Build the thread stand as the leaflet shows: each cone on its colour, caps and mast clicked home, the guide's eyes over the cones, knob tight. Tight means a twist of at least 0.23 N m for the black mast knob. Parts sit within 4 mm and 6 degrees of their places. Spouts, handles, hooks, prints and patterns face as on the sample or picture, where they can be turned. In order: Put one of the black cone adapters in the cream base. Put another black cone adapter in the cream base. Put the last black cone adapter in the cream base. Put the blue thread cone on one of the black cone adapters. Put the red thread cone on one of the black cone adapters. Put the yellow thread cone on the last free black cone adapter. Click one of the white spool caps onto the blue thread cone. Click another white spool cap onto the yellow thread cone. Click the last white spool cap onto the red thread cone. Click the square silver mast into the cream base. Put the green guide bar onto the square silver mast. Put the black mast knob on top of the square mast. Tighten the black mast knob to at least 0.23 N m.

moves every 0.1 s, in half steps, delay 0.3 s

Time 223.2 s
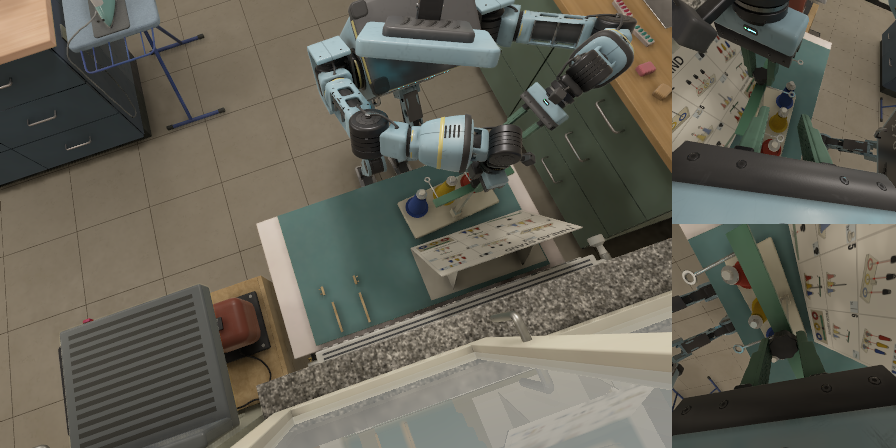C572 R582751354498600503515503401032e509709373 L599731378433564463452500588038e679730453

R501502496492606503500
R501502496493606505500
R499502496493606505500
R499502496493606505500e507474519
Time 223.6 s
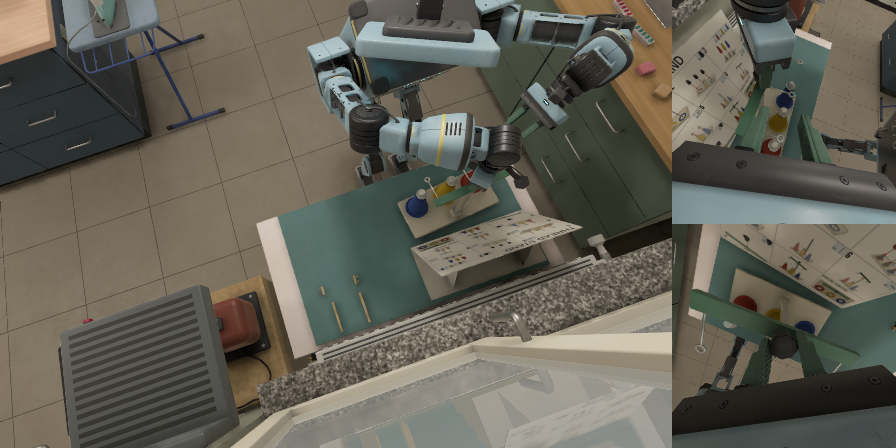C572 R582751355499600503440502420032e508705375 L599731378433564463452500588038e679730453

R499502496494606506500
R499502496496606506500
R499502496496606506500
R497502497496606506500
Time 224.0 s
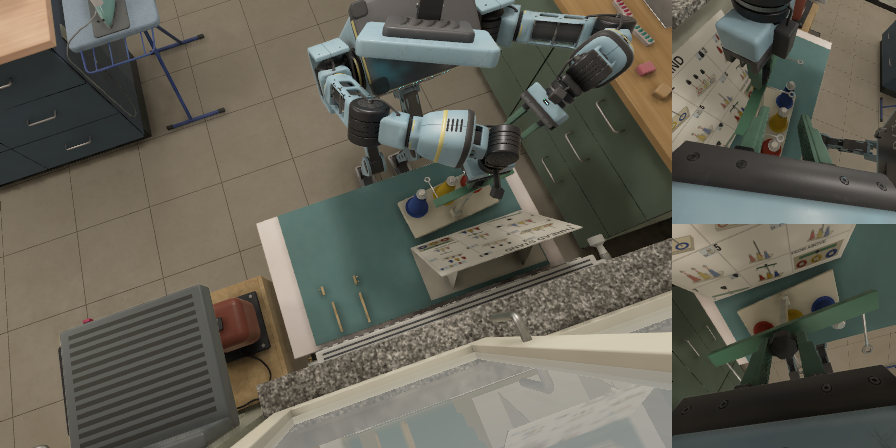C572 R582751355500600502400501496032e508700378 L599731378433564463452500588038e679730453

R497502497498604505500e514478523
R497502497498602505500e511490513
R497502497497602503500
R497502497499598503510
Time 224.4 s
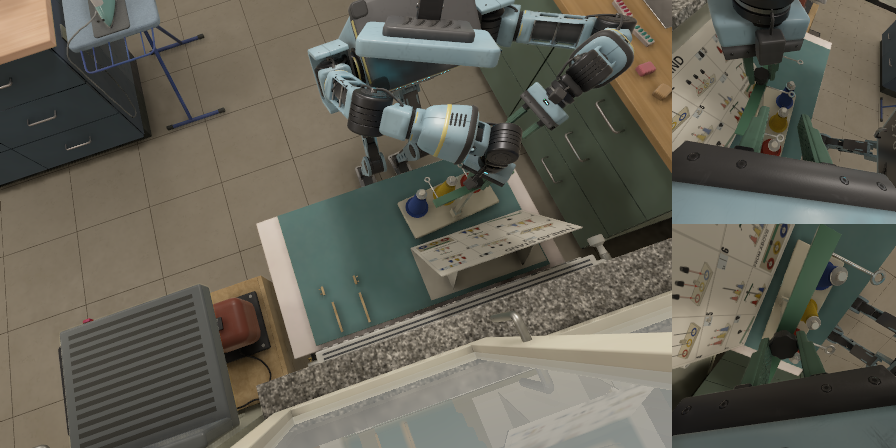C572 R582751355500600501421500561032e509697380 L599731378433564463452500588038e679730453

R497502499499566503500
R500500500499526503500
hold
R500500500500494500500
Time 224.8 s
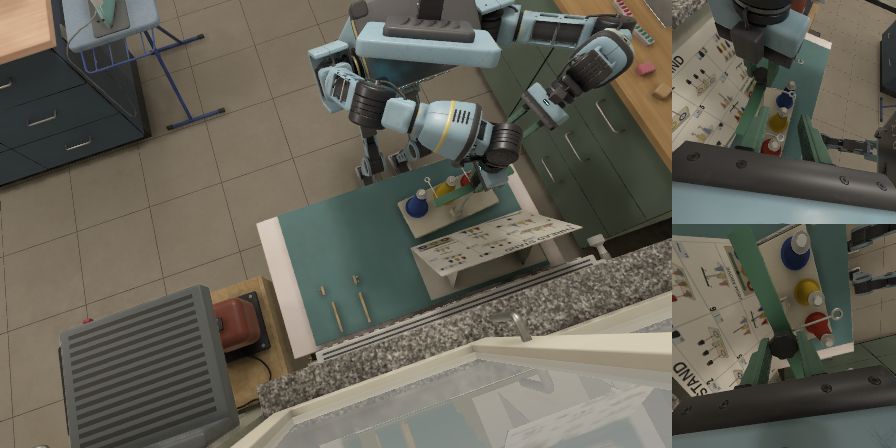C572 R582752354499600501484499599039e511694383 L599731378433564463452500588038e679730453

R500500500500460500500e491520480
R500500500503420501500
R499500498503400501500
R500500500502396499500
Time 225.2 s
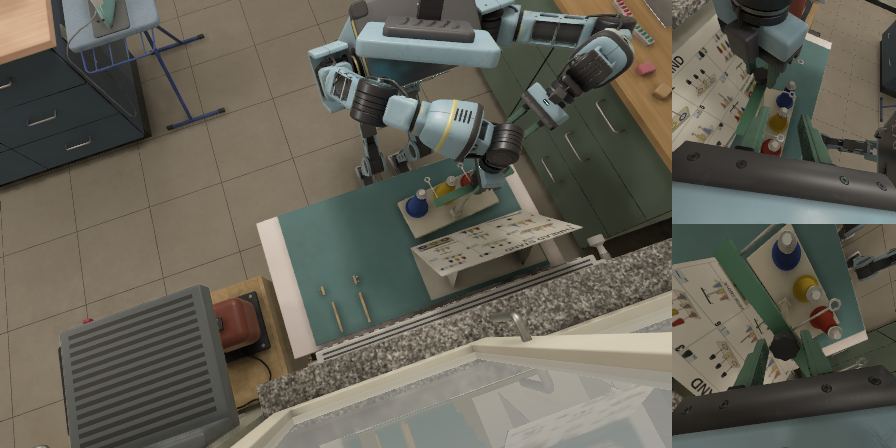C572 R582752354498600501494499600042e511694384 L599731378433564463452500588038e679730453

R501500502502396499500
R500500500503394501500
R500500500503394501500
R500500500503396501500
